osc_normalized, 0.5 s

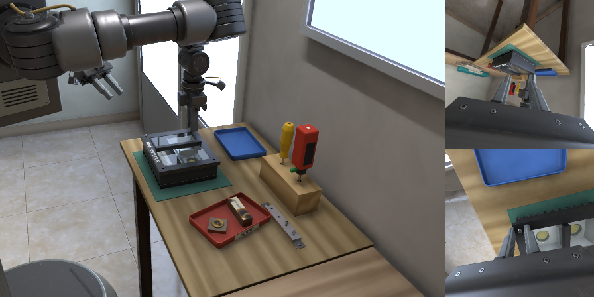R 524 -183 77, 0 0 -100, -35 -94 0, 20. L 381 27 149, 21 -80 -57, 97 26 0, 36. Base. Camera -219 -1026 658, 63 59 -50, 71 -70 6

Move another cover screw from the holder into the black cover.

[-0.046, -0.033, 0.111, 0.000, 0.000, 0.000, 0.64, 0.000, 0.000, 0.000, 0.000, 0.000, 0.000, 0.34, 0.000, 0.000, 0.000]
